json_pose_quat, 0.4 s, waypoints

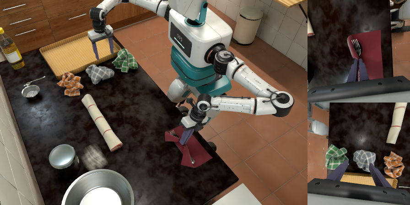R 478 -271 929, 0 0 -100, 100 8 0, 82. L 323 379 807, 32 2 -95, -94 -8 -32, 6. Base. Camera 755 910 1897, -29 -57 -77, -89 45 0
{"right": {"position": [0.478, -0.271, 0.929], "rotation": [0.001, -0.677, -0.736, 0.000], "gripper": 0.082}, "left": {"position": [0.323, 0.379, 0.807], "rotation": [0.119, -0.725, 0.669, -0.110], "gripper": 0.006}, "base": [0.000, 0.000, 0.000]}

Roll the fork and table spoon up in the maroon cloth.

{"left": {"position": [0.317, 0.378, 0.804], "rotation": [0.126, -0.724, 0.668, -0.116], "gripper": 0.004}}
